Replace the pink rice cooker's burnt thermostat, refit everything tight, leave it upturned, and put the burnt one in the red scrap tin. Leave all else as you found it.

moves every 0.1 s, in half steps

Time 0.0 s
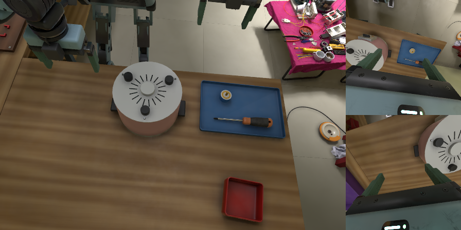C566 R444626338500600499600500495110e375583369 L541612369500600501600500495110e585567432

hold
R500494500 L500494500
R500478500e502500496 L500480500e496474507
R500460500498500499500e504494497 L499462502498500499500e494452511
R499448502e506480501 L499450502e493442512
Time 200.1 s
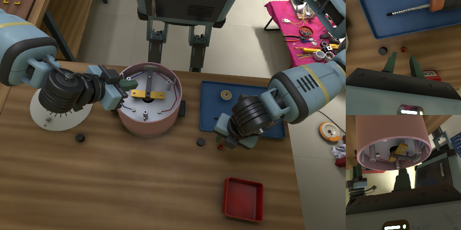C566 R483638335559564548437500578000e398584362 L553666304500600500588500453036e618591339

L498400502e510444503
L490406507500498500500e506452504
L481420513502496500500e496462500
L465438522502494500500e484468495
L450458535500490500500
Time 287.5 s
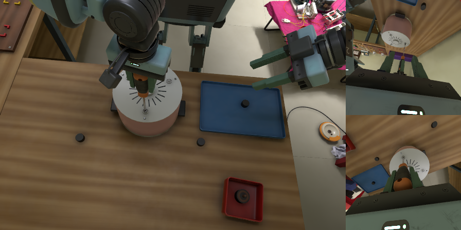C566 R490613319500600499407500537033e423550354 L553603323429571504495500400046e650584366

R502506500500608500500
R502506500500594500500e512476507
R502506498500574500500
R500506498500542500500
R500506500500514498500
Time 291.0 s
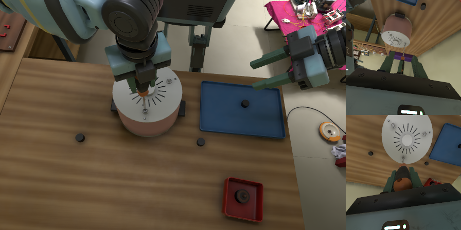C566 R490613318500600500592500540033e421570348 L553603323429571504495500400046e650584366

R500512500500528500500e496498502
R500506500500560500500e496490504
R500506500500586500500
R498506500500602500500
R498506500500610500500e498486504
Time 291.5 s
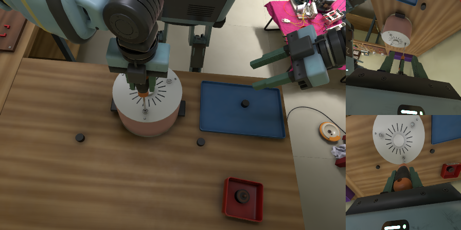C566 R490614318500600499598500482033e420568349 L553603323429571504495500400046e650584366

R498506500500612500500
R498506500500612500500
R498506500500610500500
R498506500502610500500e500486504
R498506500502612500500
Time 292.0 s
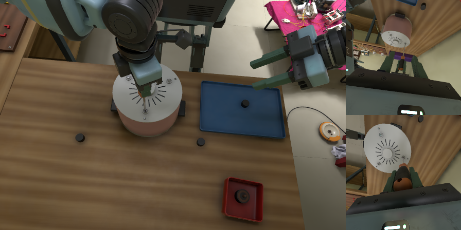C566 R490614318500600499534499406033e420564350 L553603323429571504495500400046e650584366

R500506502500612500500
R500506502500612502500e500478506
R500506500502612500500
R500506500502612500500
R500506502500610500500
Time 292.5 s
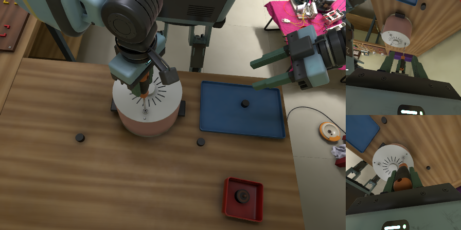C566 R490614319500600499435500424033e420559351 L553603323429571504495500400046e650584366

R500506502500610500500e504480506
R500506500502610500500
R502506500502610500500
R502506502502612500500e508478506
R502506502500612500500
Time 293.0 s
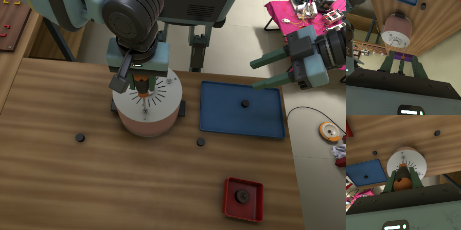C566 R490614319500600499401500517033e422553353 L553603323430571504495500400046e650583366

R502506500500610500500
R502506500502610500500
R500506500502596498500e508480508
R500506500500576498500
R500506500500544500500
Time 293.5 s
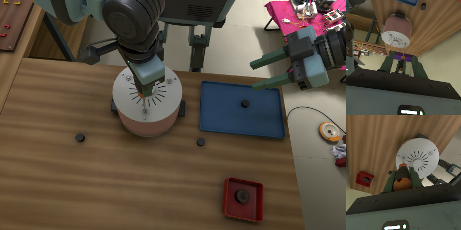C566 R490614319500600499453501588033e424547355 L553603323430571504495500400046e650584366

hold
hold
hold
R500496500
R500488500500496500500
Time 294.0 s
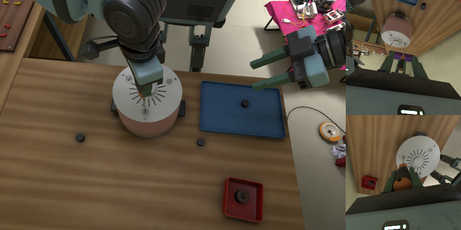C566 R491613319500600499458501591033e424547355 L553603323430571504495500400046e650584366

R500488500500472500500
R500494500502442500500
R498498500500416500500
R498500500500398500500e488520495
R500500502500392500500
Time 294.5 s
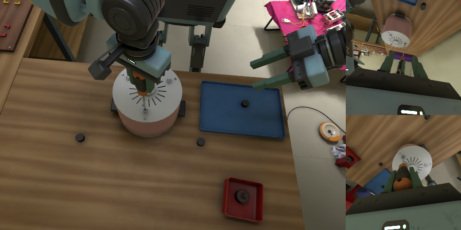C566 R490612319500600499409500541033e423551354 L552603323429571504495500400046e650584366

R500500500500392500500
R498502500500392500500
R498500498500392498500e494520494
R498500500500390500500
R500500500500392500500
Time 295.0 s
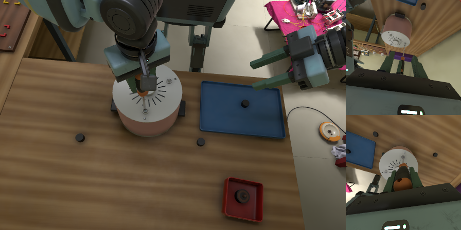C566 R490612319500600499418500442033e421557352 L553603323430571504495500400046e650584366

R500500500500392500500e498518494
R500500498500390500500
R500500500500390500500
R500500500500390500500e500512496
R500500498500392500500
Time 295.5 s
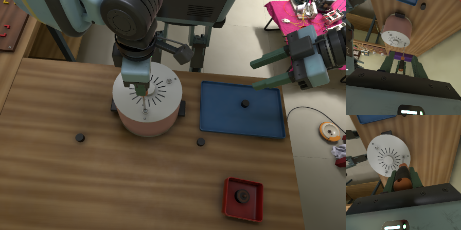C566 R490612318500600500509500400033e420562350 L553603323429571504495500400046e650584366

R500500498500390500500
R500502500500390500500
R502498500500392500500e500514496
R502500500500392500500
R500500500500392500500
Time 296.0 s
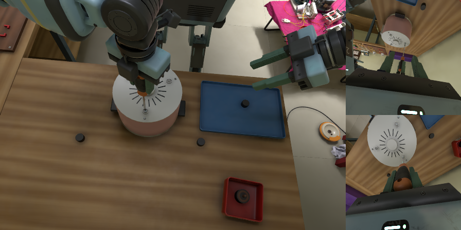C566 R490612318500600500590500457033e420566349 L553603323429571504495500400046e650584366

R502500500500390500500e500508498
R502500500500394500500
R502500500500408500500
R500502500500426500500
R500508500500458500500
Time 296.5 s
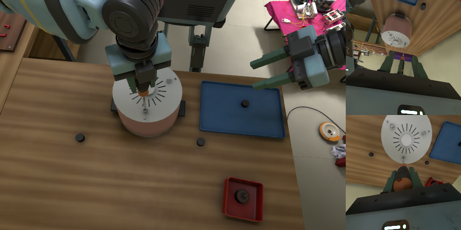C566 R490612318500600500592500539033e421570348 L553603323429571504495500400046e650584366

R500516500
R500514500500498500500
hold
hold
hold
R500506500500532500500
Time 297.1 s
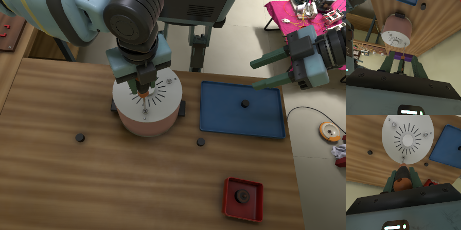C566 R490614318500600500591500542033e421571348 L553603323429571504495500400046e650584366

R500506500500564500500
R498506500500588500500e496488504
R498506500500602500500
R498506500500610500500
R498506500500610500500
